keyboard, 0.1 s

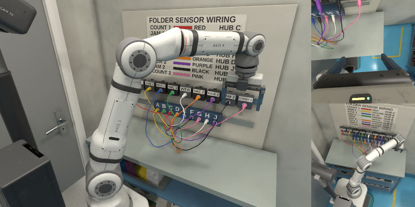R 308 324 662, 5 99 9, 87 0 -50, 110. Base. Camera 671, -1 43 90, 100 3 0

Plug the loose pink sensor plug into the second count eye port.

> a1 s1
